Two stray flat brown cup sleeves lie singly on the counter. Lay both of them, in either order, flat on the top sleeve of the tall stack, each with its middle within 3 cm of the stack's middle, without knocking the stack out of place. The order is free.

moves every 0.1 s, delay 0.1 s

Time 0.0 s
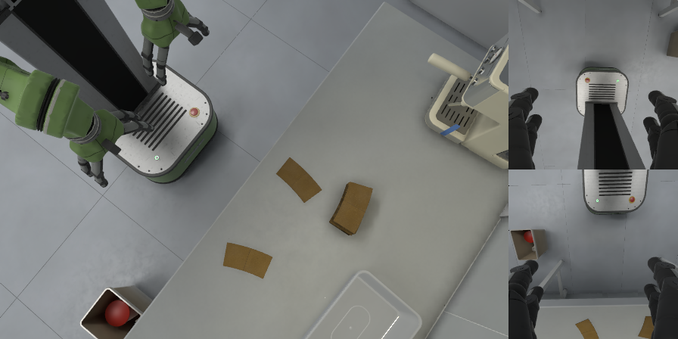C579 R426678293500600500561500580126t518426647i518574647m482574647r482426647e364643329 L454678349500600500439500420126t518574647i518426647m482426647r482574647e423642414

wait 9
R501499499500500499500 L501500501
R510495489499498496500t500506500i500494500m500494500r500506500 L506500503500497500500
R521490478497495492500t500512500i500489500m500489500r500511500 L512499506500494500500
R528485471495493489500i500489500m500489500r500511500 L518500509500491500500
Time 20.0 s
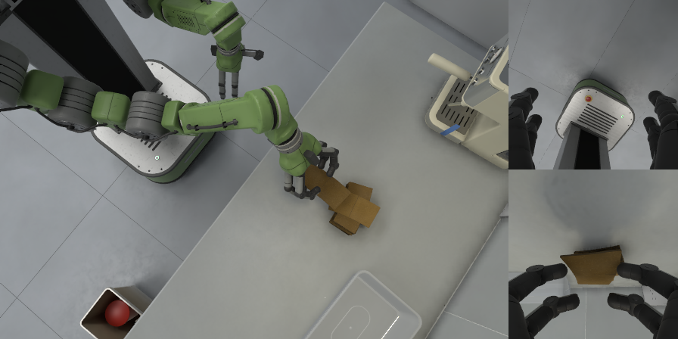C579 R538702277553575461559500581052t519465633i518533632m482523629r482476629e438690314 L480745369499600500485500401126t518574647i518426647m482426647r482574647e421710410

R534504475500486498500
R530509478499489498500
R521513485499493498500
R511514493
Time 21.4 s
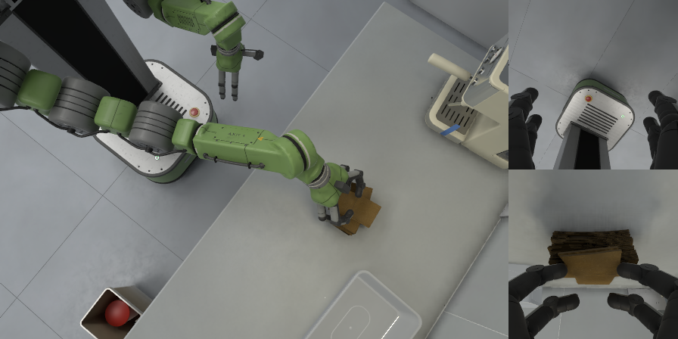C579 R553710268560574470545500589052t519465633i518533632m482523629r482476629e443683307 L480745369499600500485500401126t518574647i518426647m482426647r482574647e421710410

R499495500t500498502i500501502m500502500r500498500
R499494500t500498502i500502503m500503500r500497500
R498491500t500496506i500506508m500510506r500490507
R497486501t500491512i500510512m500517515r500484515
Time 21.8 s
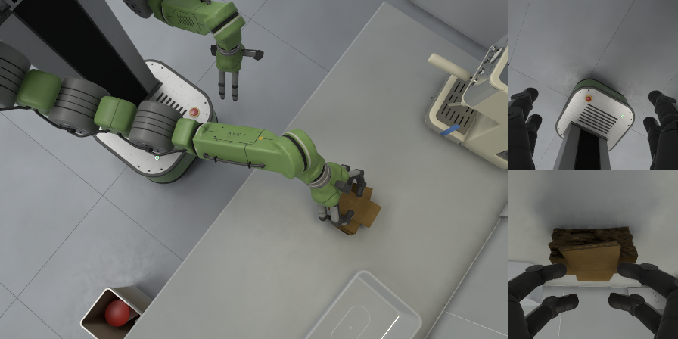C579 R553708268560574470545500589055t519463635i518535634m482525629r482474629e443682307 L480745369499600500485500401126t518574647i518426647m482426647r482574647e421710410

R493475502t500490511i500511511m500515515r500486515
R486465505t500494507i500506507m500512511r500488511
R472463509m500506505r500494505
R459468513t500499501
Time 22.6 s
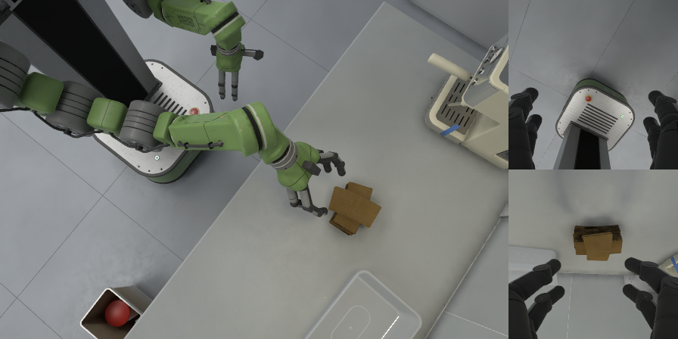C579 R530687276561573470544500590075t519454647i518546647m482546647r482455647e433691310 L480744369499600500485500401126t518574647i518426647m482426647r482574647e421709410

R481497506
R493499502 L499500500
Re496491500
R499500500
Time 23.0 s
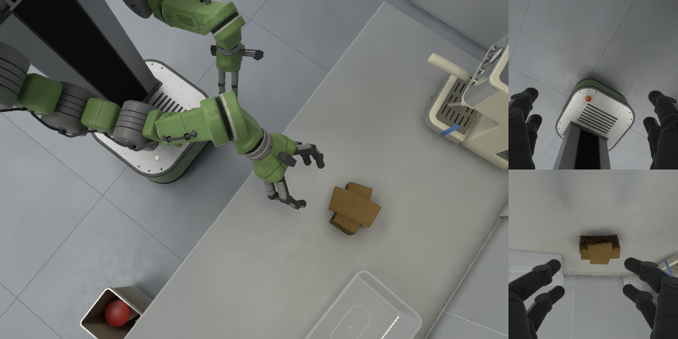C579 R523686278560574470545500590075t519454646i518545647m482546647r482455647e430692311 L479745369499600500485500401126t518574647i518426647m482426647r482574647e421710410

hold
hold
hold
hold
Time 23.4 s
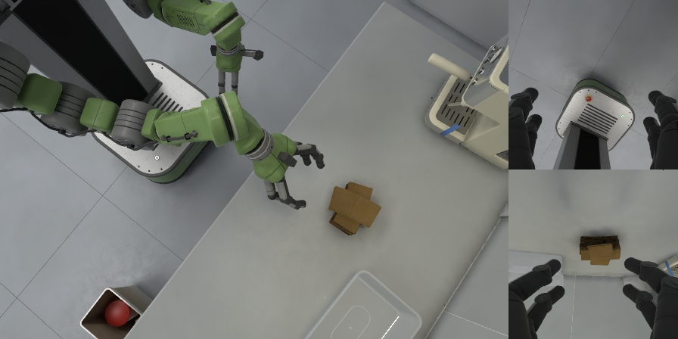C579 R523686278560574470545500589075t519454646i518545647m482546647r482455647e430691311 L479745369499600500485500401126t518574647i518426647m482426647r482574647e421710410

hold
hold
hold
hold
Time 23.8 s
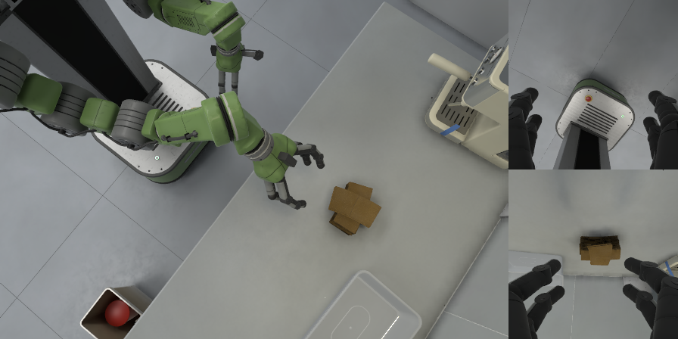C579 R523686278560574470545500589075t519454646i518545647m482546647r482455647e430691311 L480745369499600500485500401126t518574647i518426647m482426647r482574647e421710410

hold
hold
hold
hold
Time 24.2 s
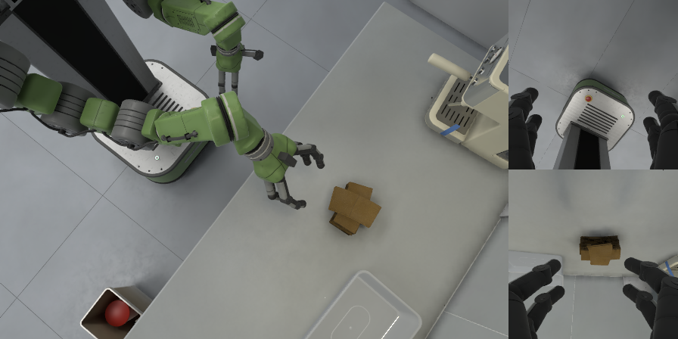C579 R523686278560574470545500589075t519454646i518545647m482546647r482455647e430691311 L479745369499600500485500401126t518574647i518426647m482426647r482574647e421710410

done
